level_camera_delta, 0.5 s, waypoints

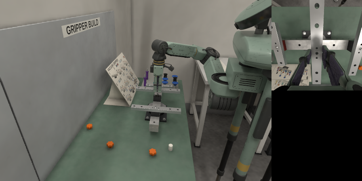R 126 462 950, 0 100 0, -18 0 -98, 32. Base. Camera 644, -1 45 89, 100 1 0

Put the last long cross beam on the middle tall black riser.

R500524500500500500488 B500500500
